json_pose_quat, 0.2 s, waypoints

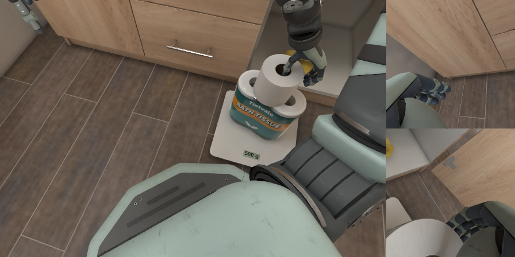R 302 -447 309, 3 15 -99, -61 -78 -14, 45, tips 12 10 105, 18 69 105, 3 68 105, -10 67 102. L 524 52 523, -8 -16 -98, -100 3 8, 81, tips 13 10 103, 18 -89 104, 3 -89 105, -11 -90 102. Camera 106 -30 763, 37 -20 -91, -47 -88 0
{"right": {"position": [0.302, -0.447, 0.309], "rotation": [0.077, -0.943, 0.324, 0.010], "gripper": 0.045, "thumb": [0.012, 0.010, 0.105], "index": [0.018, 0.069, 0.105], "middle": [0.003, 0.068, 0.105], "ring": [-0.010, 0.067, 0.102]}, "left": {"position": [0.524, 0.052, 0.523], "rotation": [0.084, 0.697, -0.712, 0.030], "gripper": 0.081, "thumb": [0.013, 0.010, 0.103], "index": [0.018, -0.089, 0.104], "middle": [0.003, -0.089, 0.105], "ring": [-0.011, -0.090, 0.102]}}

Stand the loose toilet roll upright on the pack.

{"right": {"position": [0.304, -0.450, 0.349], "rotation": [0.067, -0.945, 0.320, 0.015], "gripper": 0.048, "thumb": [0.013, 0.009, 0.105], "index": [0.018, 0.070, 0.105], "middle": [0.003, 0.070, 0.105], "ring": [-0.010, 0.070, 0.102]}}
